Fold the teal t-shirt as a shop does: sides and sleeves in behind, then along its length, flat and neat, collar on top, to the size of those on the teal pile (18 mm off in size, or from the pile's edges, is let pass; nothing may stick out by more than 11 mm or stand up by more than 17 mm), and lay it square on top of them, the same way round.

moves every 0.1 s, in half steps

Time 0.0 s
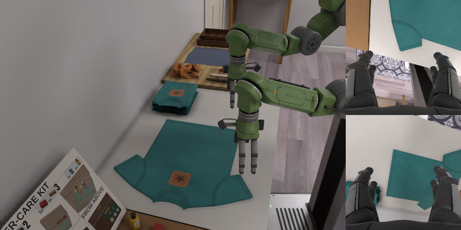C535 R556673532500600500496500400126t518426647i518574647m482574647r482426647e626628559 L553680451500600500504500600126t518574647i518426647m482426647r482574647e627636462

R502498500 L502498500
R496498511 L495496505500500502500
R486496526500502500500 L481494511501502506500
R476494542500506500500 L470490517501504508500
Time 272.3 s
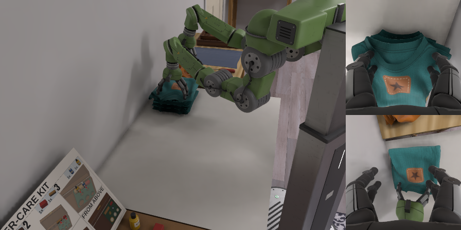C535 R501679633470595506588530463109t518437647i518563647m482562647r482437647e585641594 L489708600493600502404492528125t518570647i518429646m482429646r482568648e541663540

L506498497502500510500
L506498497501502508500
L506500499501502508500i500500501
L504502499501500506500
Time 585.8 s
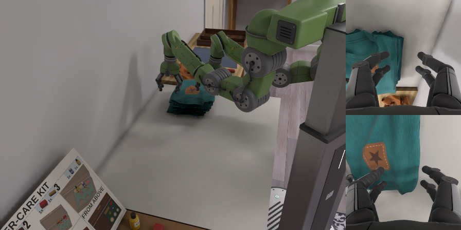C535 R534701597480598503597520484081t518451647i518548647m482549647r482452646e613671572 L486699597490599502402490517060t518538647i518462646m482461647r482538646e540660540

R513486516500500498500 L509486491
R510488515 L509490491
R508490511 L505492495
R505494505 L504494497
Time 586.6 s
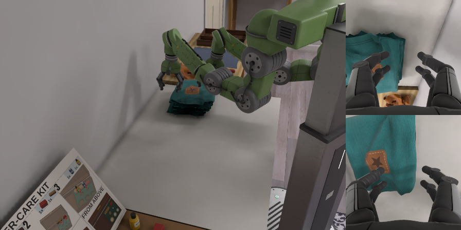C535 R536698601481598503597519484081t518451647i518548647m482549647r482452646e613670573 L487697595491600502402491517059t518537647i518462646m482462647r482537647e541659539

L508508501499500492500t500495500i500504500m500504500r500496500
L509510503498500490500t500490498i500515498m500515498r500485498
L510512502498500488500t500498500i500502500m500502500r500498500
L508512501498500488500t500496500i500504500m500505500r500496500
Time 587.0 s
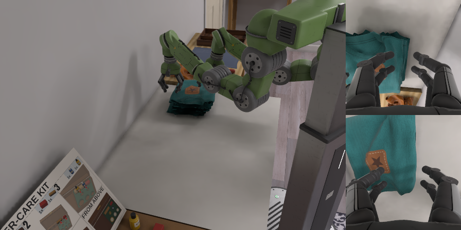C535 R536699601481598503597519484081t518451647i518548647m482549647r482452646e613670573 L489700596500600500401500517041t518529646i518472646m482472646r482528646e539658540

L508512501498500488500t500490498i500513497m500513497r500487497
Re498502502 L506514501496500486500t500477493i500531489m500531489r500469489e485478508
L506514501496500488500t500497500i500503500m500504500r500496500
R504500499500500498500 L506514501498500490500t500508502i500490503m500490503r500511503
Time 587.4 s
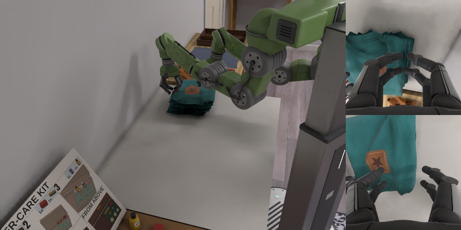C535 R536699601482598503597519484081t518451647i518548647m482549647r482452646e613670573 L490703597509600498402509517013t518516644i518488642m482488642r482512642e536654542

R504500499 L506516501498500490500i500482506
L504514501499500492500t500507502
L504512501501500494500r500504501
L504510499501500494500
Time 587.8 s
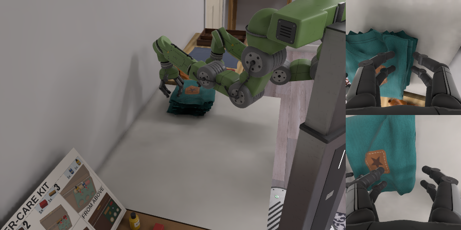C535 R536699601482598503597518484081t518451647i518548647m482549647r482452646e613669574 L491707597515599497403515517037t518527647i518474646m482474646r482527646e534654543

L502508500499500494500
L502508500499500494500t500498500i500501500m500501500r500498500
L504504499499500496500t500495499i500505499m500505499r500494499
L506500499t500497500i500502500m500501500r500498500
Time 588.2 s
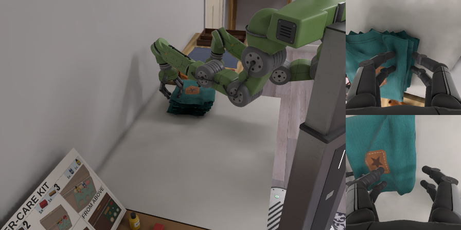C535 R536699601482598503597518484081t518451647i518548647m482549647r482452646e613669574 L491709597519598496403519517032t518524647i518476646m482476646r482524646e533653544

L506498499500500498500t500495499i500506499m500505499r500494499
L508498497499500496500t500487496i500518494m500518494r500482494
L508498497499500496500t500476490i500533485m500533485r500467485
L506498499499500496500t500471485i500539478m500540478r500460477
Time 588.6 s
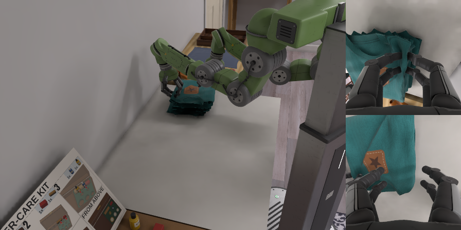C535 R536699601482598503597518484081t518451647i518548647m482549647r482452646e613669574 L492709597522598496404522517002t518511642i518492641m482490641r482509642e532652544

L506498499499500496500t500480491i500526486m500527486r500473485
L506498499499500496500t500486494i500519491m500521490r500479490
L508500499499500496500t500487495i500518492m500519491r500481491
L508500497499500496500t500486494i500519491m500520490r500479490
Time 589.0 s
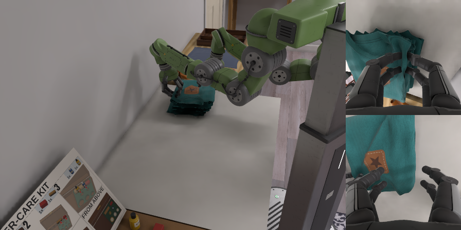C535 R536699601482598503597518484081t518451647i518548647m482549647r482452646e613669574 L493709597525597496405525516002t518510643i518492642m482491642r482509642e532651544

L506498497499500496500m500521490
L506498499499500496500t500482491i500524487m500525487r500474486
L508498499499500494500t500479488i500529482m500530482r500470482
L508498499499500494500t500476486i500533479m500534478r500466478
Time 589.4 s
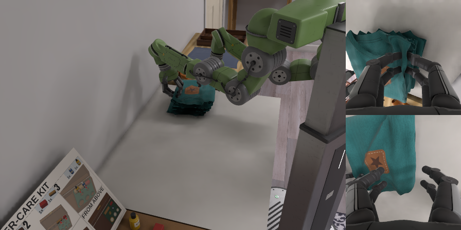C535 R536699601482598503597518484081t518451647i518548647m482549647r482452646e613669574 L494708596529596495406529516002t518509644i518492643m482491643r482509643e531650544

L506498499499500494500t500474484i500536476m500537475r500463475
L506498499499500494500t500473483i500537474m500537474r500463474
L506498497499500494500r500462473
L506498497499500494500m500538473
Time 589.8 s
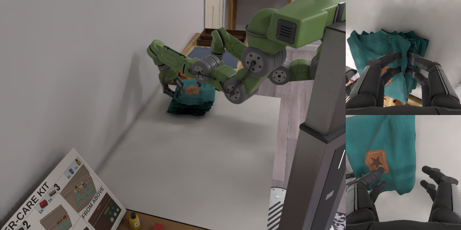C535 R536699601482598503597518484081t518451647i518548647m482549647r482452646e613669573 L495708596533594494407534516001t519509644i518492643m482491643r482509643e529648545

L506496499499500494500e489500508
L506498499499500494500e489502508
L506498499499500496500e493500505
L504498497
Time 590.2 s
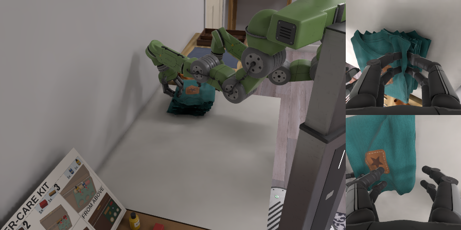C535 R536699601482598503597518484081t518451647i518548647m482549647r482452646e613670574 L495708596536593494408537516001t519509644i518492643m482491643r482509643e528648546

hold
hold
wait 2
L502496500
L502492500
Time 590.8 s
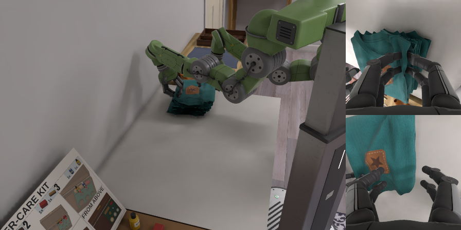C535 R536699601482598503597518484081t518451647i518548647m482549647r482452646e613670574 L495708596536593494408537516001t519509644i518492643m482491643r482509643e528648546

L502492500
L502490500
L502490500e497500505
Re500496500 L502490500e497506505
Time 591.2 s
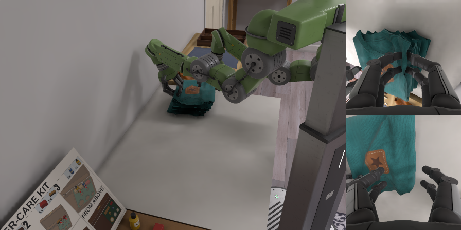C535 R536699601482598503597518484081t518451647i518548647m482549647r482452646e613670574 L495706596536593494408537516001t519509644i518492643m482491643r482509643e528647546

L502490498
L502492498
hold
L504496499
hold
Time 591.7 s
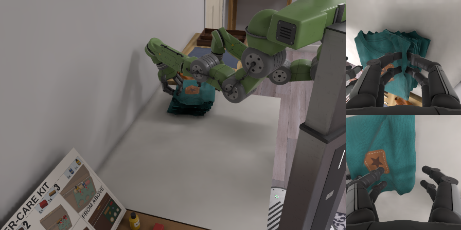C535 R536699601482598503597518484081t518451647i518548647m482549647r482452646e613669573 L495705596536593494408537516001t519509644i518492643m482492643r482509643e527647546

hold
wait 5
L506498499
L510498498
L512500496
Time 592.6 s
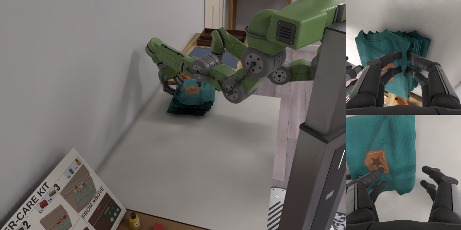C535 R536699601482598503597518484081t518451647i518548647m482549647r482452646e613669573 L495705596536593494408537516001t519509644i518492643m482492643r482509643e528648546

L512502496
L512500498
L510502498
L508502499
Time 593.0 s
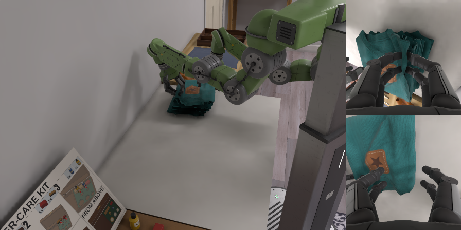C535 R536699601482598503597518484081t518451647i518548647m482549647r482452646e613669573 L497706596536593494408537516001t519509644i518492643m482492643r482509643e529648545

L506502499
L506502497
L506504497
L506504499
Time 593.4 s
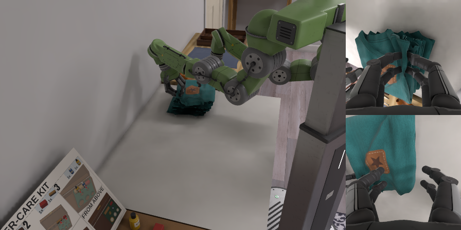C535 R536699601482598503597518484081t518451647i518548647m482549647r482452646e613669573 L498707596536593494408537516001t519509644i518492643m482492643r482509643e530649545

L506504499
L504504499
L504506499
L504506497
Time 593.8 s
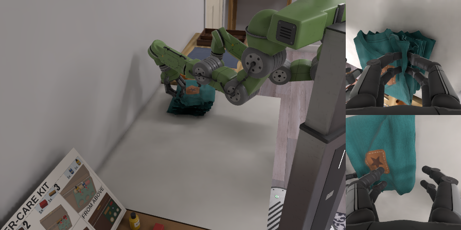C535 R536699601482598503597518484081t518451647i518548647m482549647r482452646e613669573 L498708596536593494408537516001t519509644i518492643m482492643r482509643e530650545

L504506497
L504508497
L504508499
L504510497
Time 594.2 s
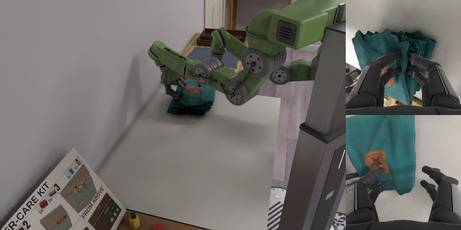C535 R536699601482598503597518484081t518451647i518548647m482549647r482452646e613669573 L498709596536593494408537516001t519509644i518492643m482492643r482509643e530651545

L502512498
hold
L502498500500500500500
L504498497
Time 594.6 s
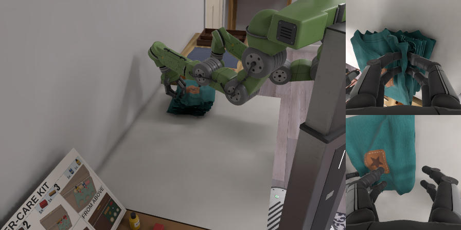C535 R536698601482598503597518484081t518451647i518548647m482549647r482452646e613669574 L498709596536593494408537516001t519509644i518492643m482491643r482509643e530651545

hold
hold
hold
hold
L503504495498500500500
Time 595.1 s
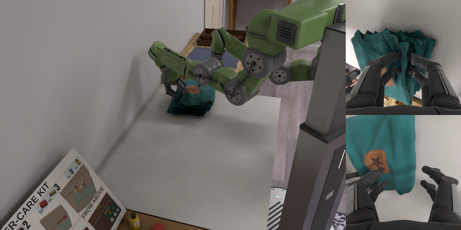C535 R536698601482598503597518484081t518451647i518548647m482549647r482452646e613669574 L498709596536593494408537516001t519509644i518492643m482492643r482509643e530651545

L503506495
L504506497
L504508497
hold
hold
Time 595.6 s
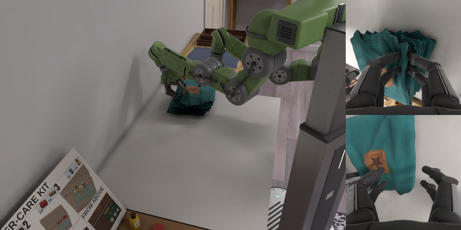C535 R536698600482598503597518484081t518451647i518548647m482549647r482452646e613669574 L498710596536593494408537516001t519509644i518492643m482491643r482509643e530651545

L503504495
L501500496m500537474r500462473
L499494496499500506500t500480489i500528483m500528483r500471482
L497488496500500514500t500495498i500509497m500509497r500490496
L500488498502500514500t500506502i500493503m500494503r500506502
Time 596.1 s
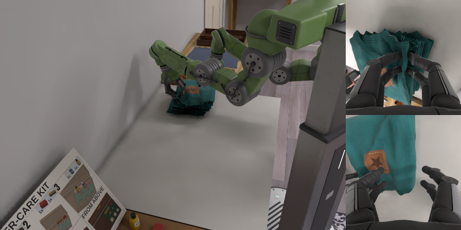C535 R536699601482598503597518484081t518451647i518548647m482549647r482452646e613669574 L497709596532595494407532516002t519510644i518492643m482491643r482510644e531652544

L500490498502500512500t500508503i500490504m500491504r500508503
L498494498501500508500t500508503i500489504m500490503r500509503
L496494501501500506500t500504501i500493502
L496494501i500498500m500498500r500502500
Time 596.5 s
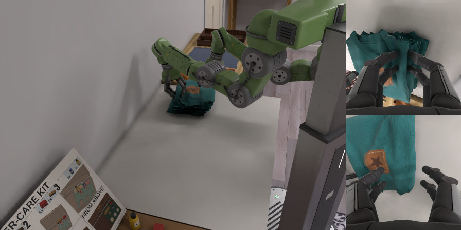C535 R536699600482598503597518484081t518451647i518548647m482549647r482452646e613669573 L496707596525597495405526516020t519518647i518482647m482482647r482518647e533653543

L496494501500500502500t500501500i500498500m500498500r500502500
L496492501500500502500t500501500i500499500r500501500
L496492501t500503500i500498500m500498500r500502500
L494494501500500498500t500503500i500497500m500497500r500503500
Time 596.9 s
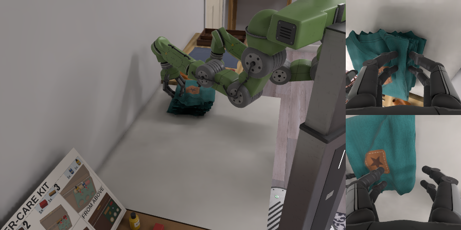C535 R536699601482598503597518484081t518451647i518548647m482549647r482452646e613669573 L494706596524597495404525516022t519519647i518481647m482480647r482519647e533653544

L494492501t500502500i500498500m500498500r500502500
L494490501t500504500i500495500m500496500r500504500
L494492501500500500500t500502500i500498500m500498500r500502500
L494490501t500505500i500495500m500495500r500505500
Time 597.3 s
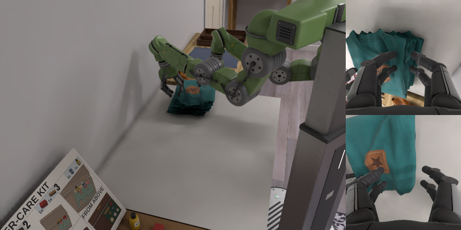C535 R536699601482598503597518484081t518451647i518548647m482549647r482452646e613669573 L492705597526597495405526516030t519523647i518477647m482477647r482523647e531651545

L496490501501500504500t500502500i500498500m500498500r500502500
L496486501501500508500t500505500i500495500m500495500r500506500
L496486501501500508500t500502500i500498500m500498500r500502500
L496486501502500510500t500505500i500495500m500495500r500505500
